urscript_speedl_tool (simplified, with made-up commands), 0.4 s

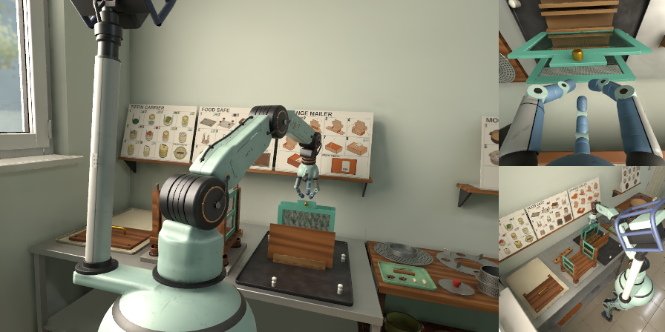R 268 291 1288, 7 97 25, -67 -14 73, 24, tips 0 -20 146, 17 10 146, -17 10 146. Base. Camera 533, 1 14 99, 100 -5 0

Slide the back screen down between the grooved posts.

speedl(in_tool([-0.009, -0.005, 0.031, -0.01, -0.01, -0.07]), a=5)
rq_move(212)
set_thumb([0.000, 0.000, 0.000])
set_index([0.000, 0.000, 0.000])
set_middle([0.000, 0.000, 0.000])
set_base([0.000, 0.000, 0.000])
